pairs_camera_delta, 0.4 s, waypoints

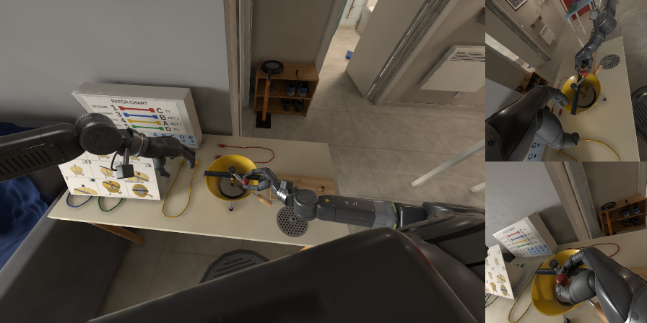R 18 74 647, -88 20 43, 10 -81 58, 18, tips 16 28 125, 24 60 125, 6 61 125, -10 43 56, -22 42 51. L -198 22 543, 0 58 81, -85 42 -30, 61, tips 15 -9 124, 24 -84 125, 6 -85 125, -10 -40 66, -22 -39 60. Base. Head -16 54. Camera 1469, 0 -58 -81

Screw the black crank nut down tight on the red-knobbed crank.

R: position x=+1 y=+0 z=-1 grip=-1 thumb thumb_x=+0 thumb_y=-1 thumb_z=+0 index index_x=+0 index_y=+1 index_z=+0 middle middle_x=+0 middle_y=+1 middle_z=+0 ring ring_x=+0 ring_y=+0 ring_z=+0 little little_x=+0 little_y=+0 little_z=+0 | L: position x=+0 y=+0 z=+0 rotation rx=+0.0 ry=+0.0 rz=+0.1 grip=-1 thumb thumb_x=+0 thumb_y=+0 thumb_z=+0 index index_x=+0 index_y=-1 index_z=+0 middle middle_x=+0 middle_y=+0 middle_z=+0 ring ring_x=+0 ring_y=+0 ring_z=+0 little little_x=+0 little_y=+0 little_z=+0 | base forward=+0 left=+0 turn_left=+0.1
